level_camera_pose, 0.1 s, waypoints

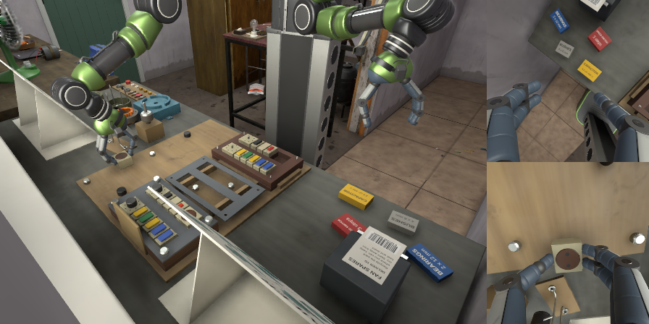R -390 513 756, 0 100 0, -74 0 -67, 38, tips 0 -28 145, 12 28 146, -12 27 146. L 336 342 630, 12 95 -29, -96 19 20, 80, tips 0 49 146, 12 -48 147, -12 -48 147. Base. Camera 558, -2 59 81, 100 3 0
R403628439500600500426500433038t500500500i500500500m500500500 L584585407512595471404519520080t500500500i500500500m500500500 B500500500

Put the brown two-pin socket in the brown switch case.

R402622439495600494426492434024t500510498i500492499m500491498 L584585408511595471404518521080t500499500i500501500m500501500
